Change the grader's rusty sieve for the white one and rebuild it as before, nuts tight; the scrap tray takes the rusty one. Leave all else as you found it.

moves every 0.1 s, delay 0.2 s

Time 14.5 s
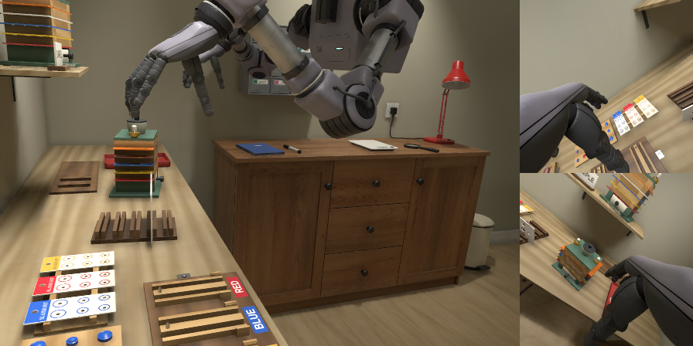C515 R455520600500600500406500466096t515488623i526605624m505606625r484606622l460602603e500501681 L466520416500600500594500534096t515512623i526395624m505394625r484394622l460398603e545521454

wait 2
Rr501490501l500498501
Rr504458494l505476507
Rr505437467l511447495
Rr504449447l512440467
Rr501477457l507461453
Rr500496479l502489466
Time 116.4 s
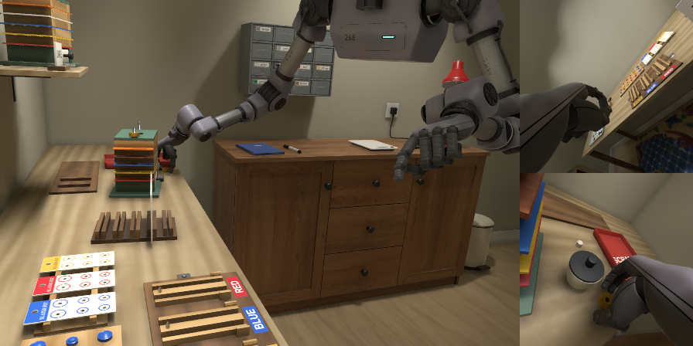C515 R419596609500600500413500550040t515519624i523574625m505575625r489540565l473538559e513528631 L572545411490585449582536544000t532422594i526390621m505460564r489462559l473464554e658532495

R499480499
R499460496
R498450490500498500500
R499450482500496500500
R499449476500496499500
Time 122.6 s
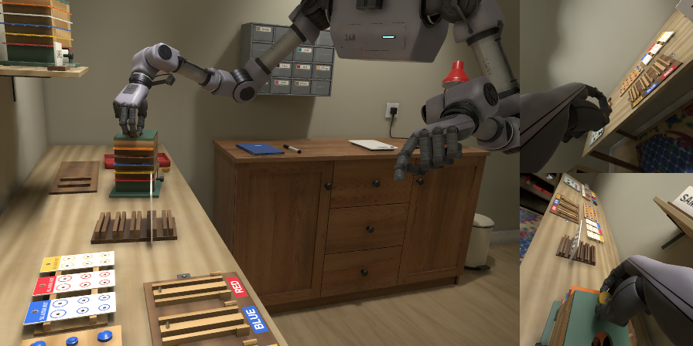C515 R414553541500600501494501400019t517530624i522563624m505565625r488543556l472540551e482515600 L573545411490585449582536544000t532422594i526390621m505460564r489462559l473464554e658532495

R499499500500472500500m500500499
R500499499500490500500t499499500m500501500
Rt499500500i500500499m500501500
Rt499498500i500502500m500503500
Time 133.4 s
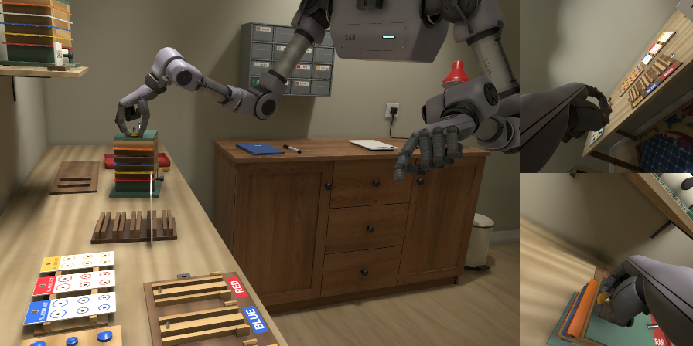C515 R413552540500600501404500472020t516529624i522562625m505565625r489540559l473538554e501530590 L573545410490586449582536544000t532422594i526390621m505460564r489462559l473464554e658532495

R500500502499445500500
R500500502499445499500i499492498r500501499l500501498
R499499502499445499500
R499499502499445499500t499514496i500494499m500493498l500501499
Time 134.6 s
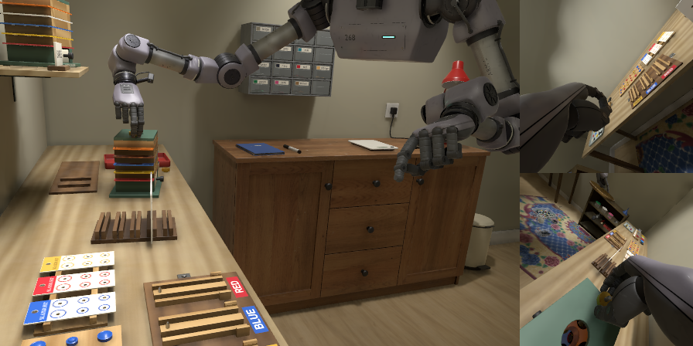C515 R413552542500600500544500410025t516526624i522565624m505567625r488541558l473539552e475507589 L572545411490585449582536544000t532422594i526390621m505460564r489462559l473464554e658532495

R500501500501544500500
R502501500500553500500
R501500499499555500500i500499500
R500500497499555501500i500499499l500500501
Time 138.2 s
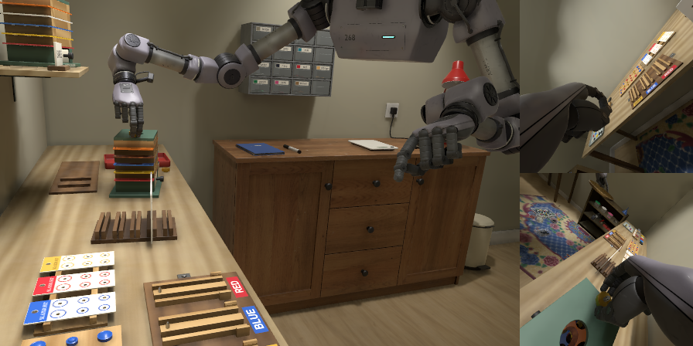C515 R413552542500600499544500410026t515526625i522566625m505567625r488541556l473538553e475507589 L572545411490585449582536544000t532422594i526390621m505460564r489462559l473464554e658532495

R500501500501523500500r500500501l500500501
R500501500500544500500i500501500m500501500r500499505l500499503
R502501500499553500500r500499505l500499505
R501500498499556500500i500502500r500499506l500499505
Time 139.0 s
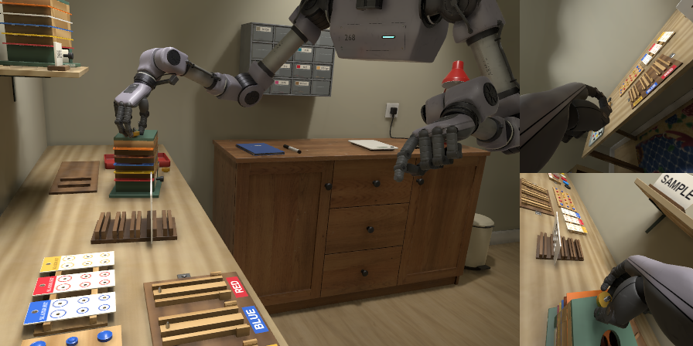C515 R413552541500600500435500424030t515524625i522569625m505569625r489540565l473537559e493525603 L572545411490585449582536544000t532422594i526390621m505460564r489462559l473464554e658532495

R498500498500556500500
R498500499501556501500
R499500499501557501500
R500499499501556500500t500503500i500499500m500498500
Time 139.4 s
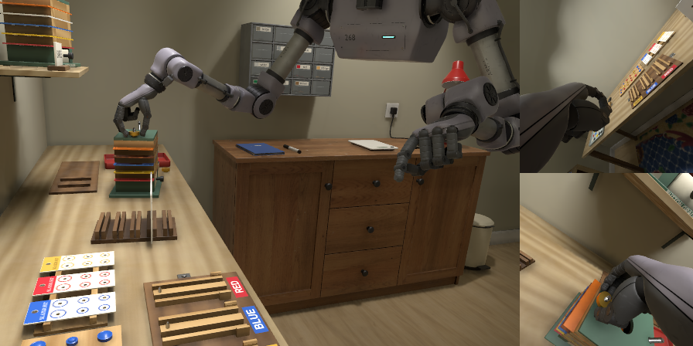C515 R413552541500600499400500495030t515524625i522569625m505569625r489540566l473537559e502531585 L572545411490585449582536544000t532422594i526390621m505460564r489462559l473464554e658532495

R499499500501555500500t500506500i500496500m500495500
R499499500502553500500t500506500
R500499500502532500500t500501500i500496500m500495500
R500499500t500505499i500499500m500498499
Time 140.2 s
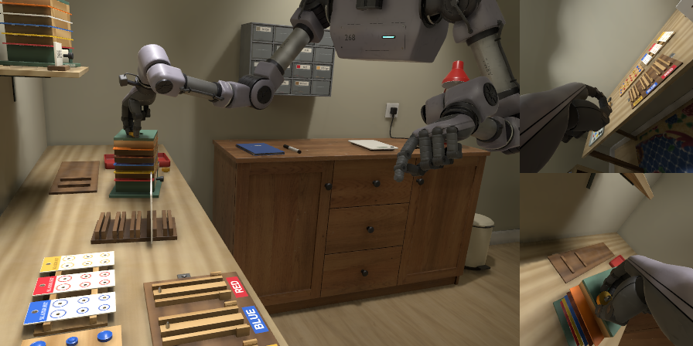C515 R412552541500600499429500571021t515530624i522564625m505566625r489540563l473537557e498522564 L572545410490585449582536544000t532422594i526390621m505460564r489462559l473464554e658532495

R501500500500449500500t501513496r500500497l500500498
R501500500500445500500t501516495i500494498m500491496l500500498
R501500501500444500500t501518494m500490496r500500497l500500498
R501500501500444500500t501519494i500493498l500501498
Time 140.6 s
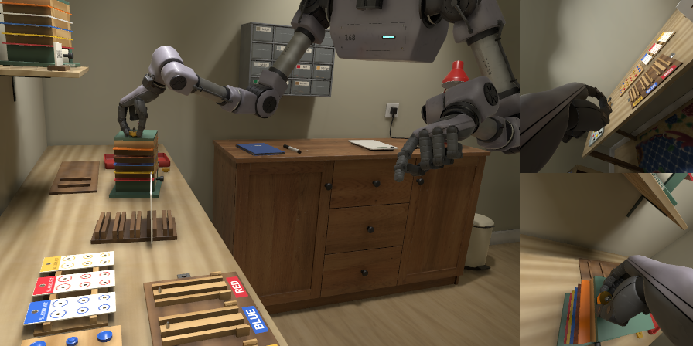C515 R413552541500600500401500513021t516529624i522564625m505565625r489540560l473537555e502530579 L573545411490586449582536544000t532422594i526390621m505460564r489462559l473464554e658532495

R501499501499445500500r500501497l500501498
R500499501499445500500l500501498
R500500501499445500500
R500499501499444499500r500501499l500501499
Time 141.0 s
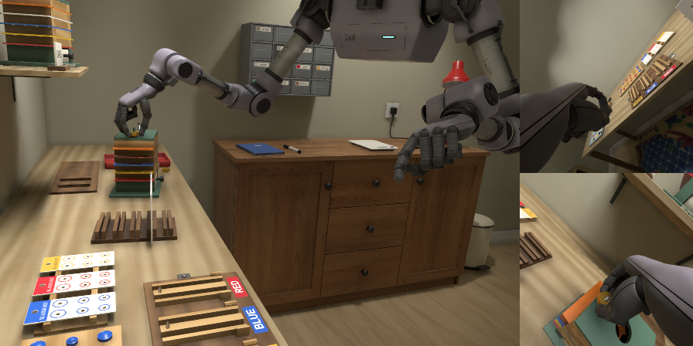C515 R413552541500600501423500436020t516529624i522564625m505565625r488541557l473538553e496528600 L572545411490586449582536544000t532422594i526390621m505460564r489462559l473464554e658532495

R500499501499446499500
R499499501499445499500t500514496i500495499m500493498
R499500501499444499500t500505499i500498500m500498499
R499499501499448499500t500499500i500501500m500501500r500499501l500499500
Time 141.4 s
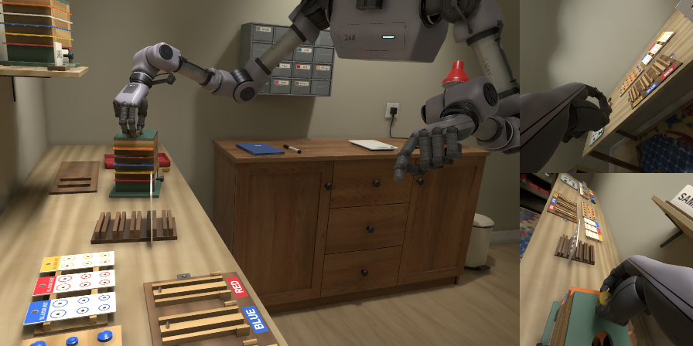C515 R414552542499600501495501400020t516529624i522564625m505565625r488542556l472539552e483516601 L573545411490585449582536544000t532422594i526390621m505460564r489462559l473464554e658532495

R500499500499467500500
R501499499500488500500t499499500m500501500
R501500500i500501500
Rt499498500i500502500m500503500
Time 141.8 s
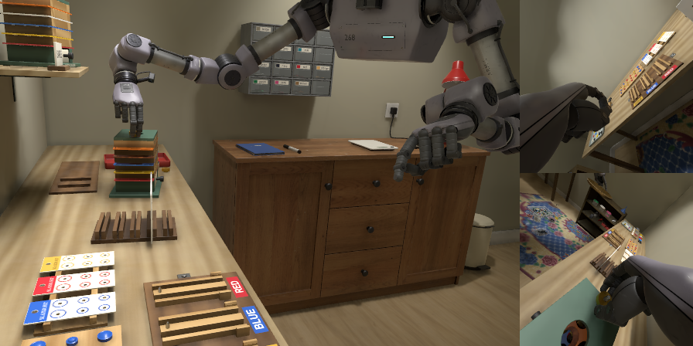C515 R413552542499600499544500410024t516527625i522565625m505567625r488541557l473538552e475508589 L572545411490585449582536544000t532422594i526390621m505460564r489462559l473464554e658532495

R500500499500504499500m500502500
R500501499500523500500m500501500
R500501500500544500500t500500499
R502501500500553500500
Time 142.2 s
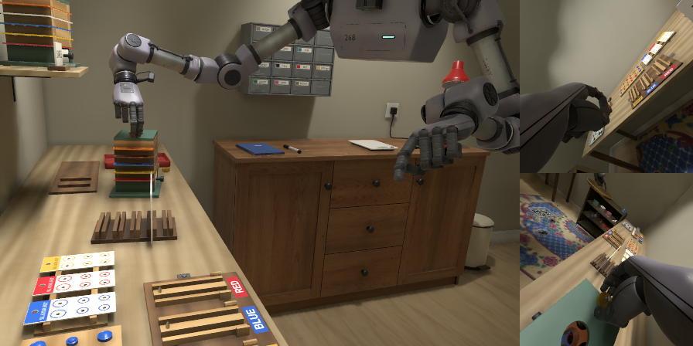C515 R413552541499600500531500405029t516525625i522567625m505569625r488541557l473538552e477510593 L572545410490585449582536544000t532422594i526390621m505460564r489462559l473464554e658532495

R501500498500554500500r500500502l500500502
R500500497499556500500
R500500498499556501500t500499501i500501500r500499504l500500504
R499500499500555501500r500499504l500499504
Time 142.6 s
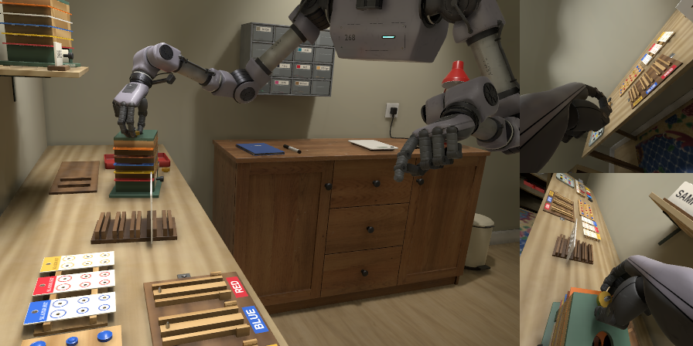C515 R413552541501600500443500418028t516525624i522567625m505569625r488541559l473538553e490522604 L572545411490585449582536544000t532422594i526390621m505460564r489462559l473464554e658532495

R498500499500555501500r500500505l500499504
R498500499500555501500t499500500i500501500r500500504l500500503
R499500499501555500500m500501500l500500502
R499500499501556500500r500500502
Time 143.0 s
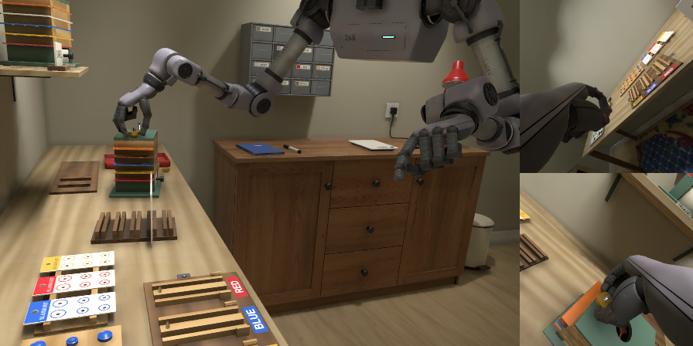C515 R413552541500600499403500476030t516524625i522568625m505569625r489540564l473537558e501530590 L572545411490585449582536544000t532422594i526390621m505460564r489462559l473464554e658532495

R499500500502556500500t500502500m500498500l500500501
R499500500502555500500t500505500i500496500m500495500
R499499500501551500500t500505500
R500499500501532500500t500505500m500496500
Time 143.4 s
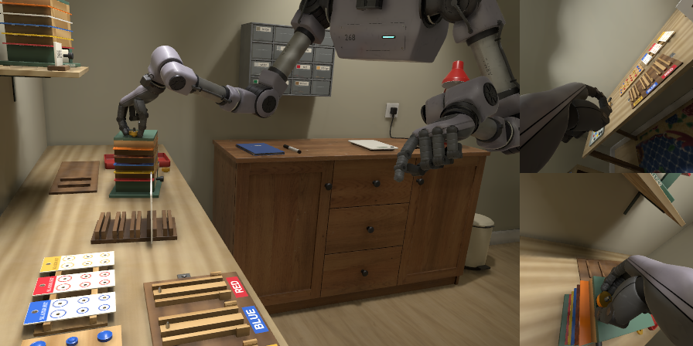C515 R412552541500600499417501555027t515526624i522568625m505567625r489540566l473538559e500526569 L572545411490585449582536544000t532422594i526390621m505460564r489462559l473464554e658532495

Rt501502499i500501500m500499499
R501500501501500499500t501509498i500498500m500495498r500500499l500500499
R501500500501495499500t502516495i500494498m500491496r500500497l500500497
R500500500500477500500t501520494i499491498m500488496
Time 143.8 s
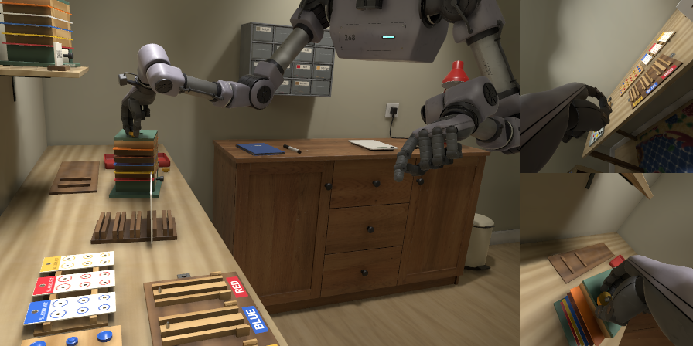C515 R412552541500600499434500575023t515528624i522566625m505567626r489540566l473538559e497521563 L572545411490585449582536544000t532422594i526390621m505460564r489462559l473464554e658532495

R501500500500458500500r500500497
R501500501500449500500r500500497l500500498
R501500501500445500500m500489496l500500498
R501500501500445501500t500519494r500500497l500500498
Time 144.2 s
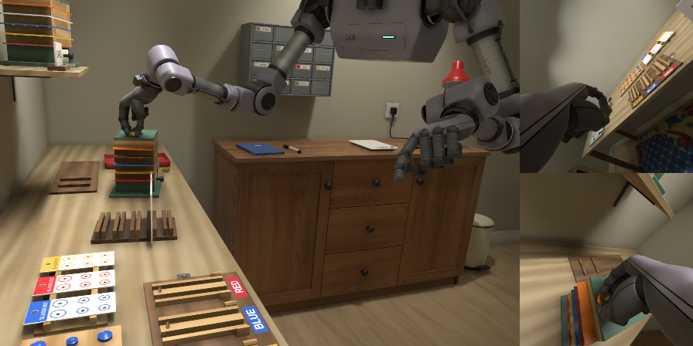C515 R413552540500600500403500523020t516530624i522563625m505566625r489540561l473538556e502528574 L573545410490585449582536544000t532422594i526390621m505460564r489462559l473464554e658532495

R501500501500445500500r500501497l500501498
R500500501499444500500
R500500502499444500500t499519494r500501498l500501498
R500500502499444500500
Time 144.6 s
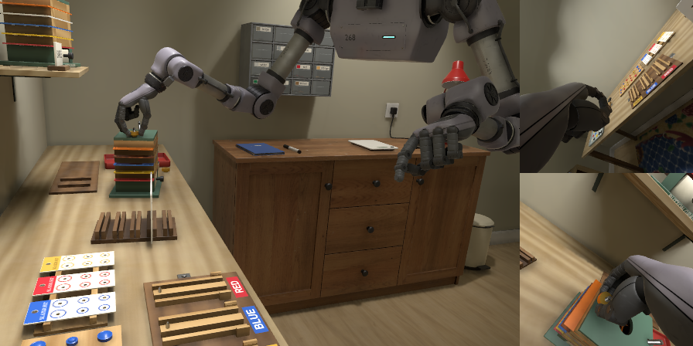C515 R413552541500600500417500444020t516529624i522563625m505565625r488541558l473539553e499529595 L573545411490586449582536544000t532422594i526390621m505460564r489462559l473464554e658532495

R499500502499445499500i500495498r500501498l500501498
R499500502499445499500
R499500502499444500500t499515496i500496499m500493497
R498500501499446500500t499505499i500499500m500497499r500500501l500500501
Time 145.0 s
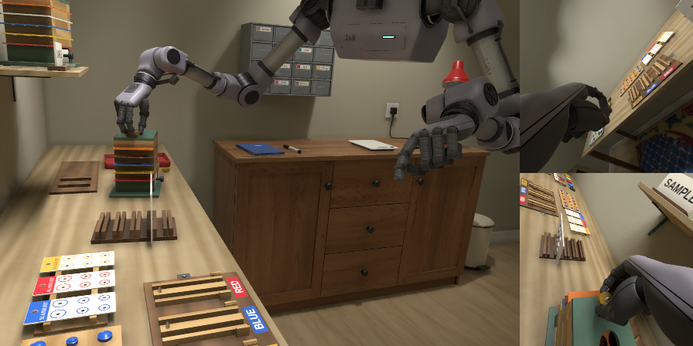C515 R414552541500600501476501403020t516529624i522563624m505565625r488542556l472540551e486519604 L573545411490585449582536544000t532422594i526390621m505460564r489462559l473464554e658532495

R498499501500448499500t500499500i500500501m500501500r500499501l500499501
R499499500500467499500
Rt499499500i500500499m500501500
R501500500500498500500t499500500i500500499m500501500
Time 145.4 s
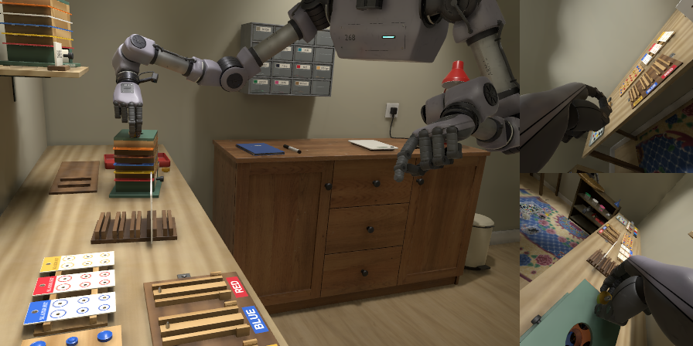C515 R413552542499600500542500409024t517527625i522565626m505566625r488541557l473539552e475508589 L572545410490585449582536544000t532422594i526390621m505460564r489462559l473464554e658532495

Rt499498500i500502499m500503500
Rt500497500i500503500
R500500500500504500500i500502500
R500501500500523500500r500500502l500500501
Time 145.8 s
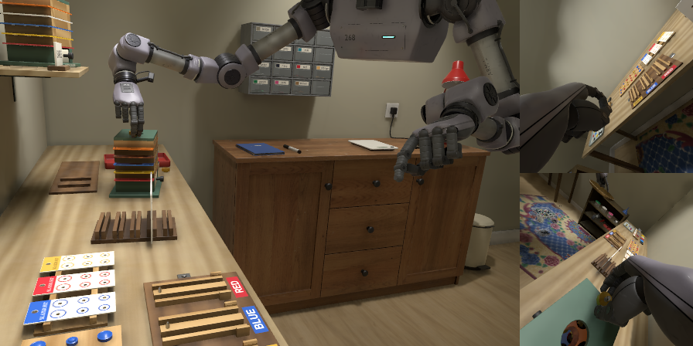C515 R413552542499600500544500410028t516525625i522566624m505569625r488541557l473539552e475507589 L572545411490585449582536544000t532422594i526390621m505460564r489462559l473464554e658532495

R500501499500543500500t499500500i500501501r500499505l500499504
R501501499500552500500r500499506l500499505
R501500498499556500500r500499505l500499505
R500500498499556500500i500501500r500500504
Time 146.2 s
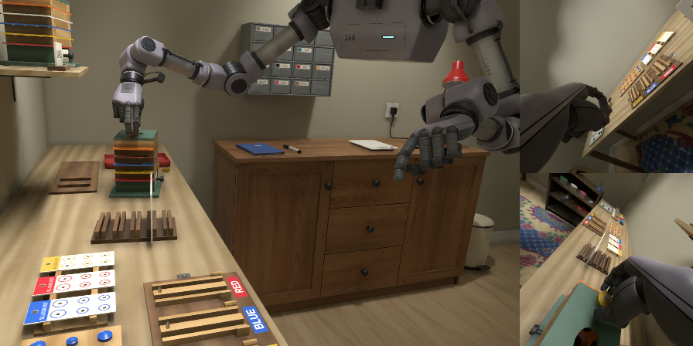C515 R413552542500600501492501400030t516524625i522568625m505570625r489540562l473538556e483517601 L572545411490586449582536544000t532422594i526390621m505460564r489462559l473464554e658532495

R500500498499555501500l500500502
R499500498500556501500
R499500498500555501500r500500501
R499500499500555501500
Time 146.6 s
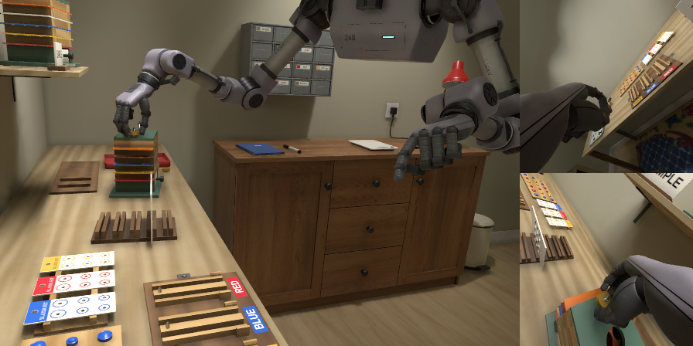C515 R413552541501600500421500439030t515524625i522569625m505570625r489540565l473538559e496528599 L572545411490585449582536544000t532422594i526390621m505460564r489462559l473464554e658532495

R499500499501555500500
R499500499501555500500
R498499499501555500500t500503500i500498500m500498500
R499500500501556500500t500506500i500495500m500495500
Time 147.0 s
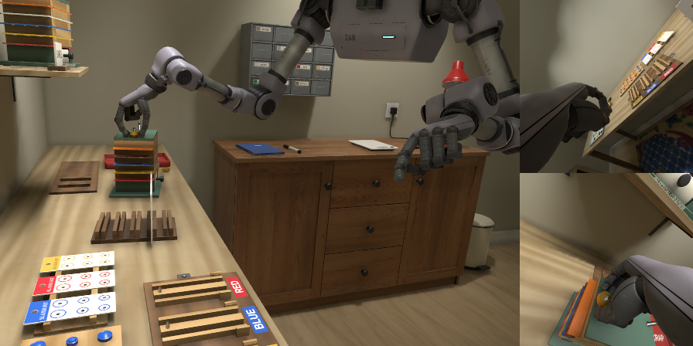C515 R413552541500600499401501517030t515524625i522569625m505570625r489540566l473538559e502530579 L572545411490585449582536544000t532422594i526390621m505460564r489462559l473464554e658532495

R499499500502551500500t500506500m500495500
R500499500502532500500t500501500i500498500m500498500
Rt501508498i500498499m500496498r500500499
R501500500501501500500t502516495i500494498m500492496r500500497l500500498
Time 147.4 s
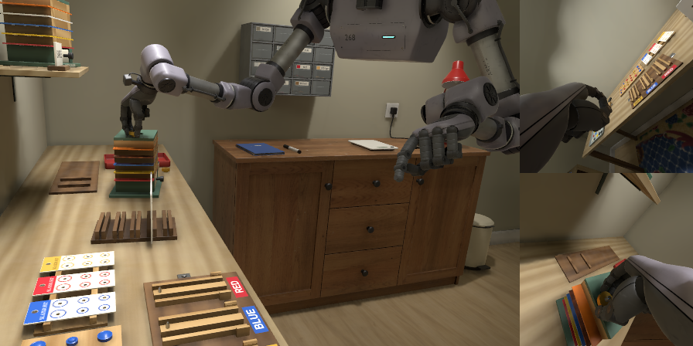C515 R412552541500600499434501575025t515527625i522565626m505568626r489540566l473538559e497521564 L572545410490585449582536544000t532422594i526390621m505460564r489462559l473464554e658532495

R501500500500495500500t502521493i499492497m500490495
R500500500500477500500r500500497l500500497
R500500500500458500500i499491498m500488496r500500497
R501500501500448500500l500500498
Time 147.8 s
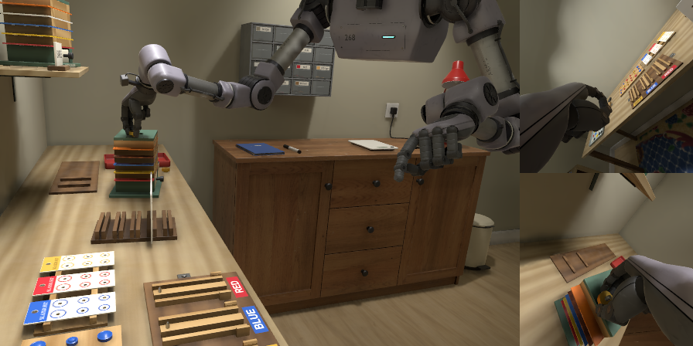C515 R412552540500600499425500566020t516530624i522564624m505567625r489540563l473538557e499523566 L572545410490585449582536544000t532422594i526390621m505460564r489462559l473464554e658532495

R501499501500446500500r500500497l500500498
R501500501500445500500
R501500501500444500500t500519494r500501497l500501498
R500499501499444500500
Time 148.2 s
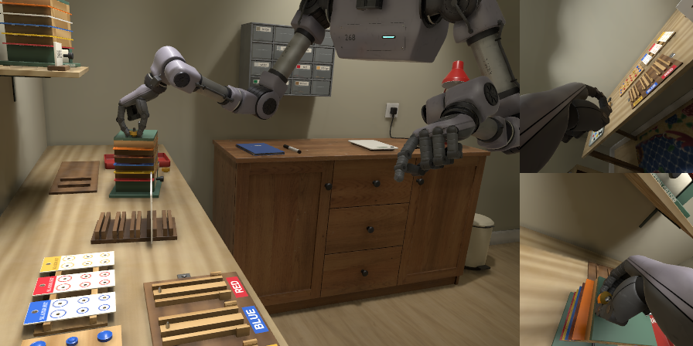C515 R413552540500600500402500482020t517530624i522563625m505566625r489540559l473538554e502530584 L573545410490586449582536544000t532422594i526390621m505460564r489462559l473464554e658532495

R500499502499444500500t499519494m500491497r500501498l500501498
R500499502499444500500
R500500502499444500500i500494498r500501499l500501498
R499499502499444500500
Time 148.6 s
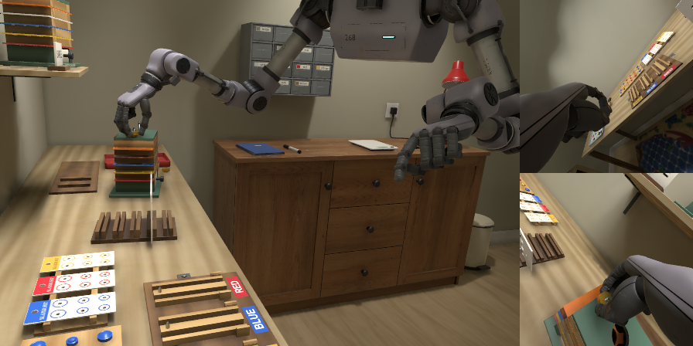C515 R414552541500600501438501422020t516529624i522563625m505566625r488541557l473539552e493525603 L573545411490586449582536544000t532422594i526390621m505460564r489462559l473464554e658532495

R499499501499444499500t499515496i500495499m500493498
R498500501500445499500t500505499i500498500m500497499l500500501
R498499501499449500500t500499500i500501500m500501500r500499500l500499501
R499499500499466499500
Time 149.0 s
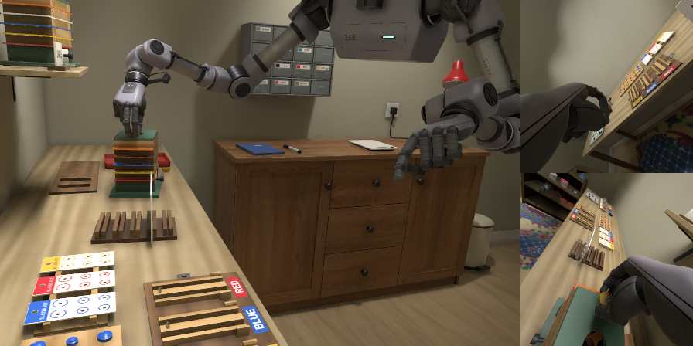C515 R413552542499600500524501403021t518529624i522564625m505566625r488542556l472539552e480513597 L573545411490585449582536544000t532422594i526390621m505460564r489462559l473464554e658532495

R500499499500487499500t499499500m500501500
Ri500500499m500502500
Rt499498500i500502500m500503500
Rt499498499i500503500m500502500
